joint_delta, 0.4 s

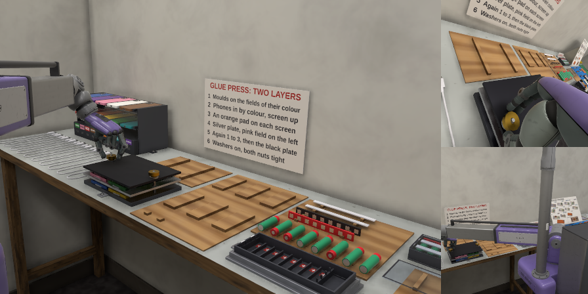R joints -47 86 304 -36 -95 103, 658 491 877, 0 0 -100, 56 -83 0, 32, tips 10 24 121, 25 68 122, 8 74 123, -8 29 66, -17 31 58. Torso joints 633. Base. Camera 0 -559 1237, 71 65 -27, 68 -73 2

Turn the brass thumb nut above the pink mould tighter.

R497519490500482491516t505491500i499513500m499506499r499502510l500499509 B500500500
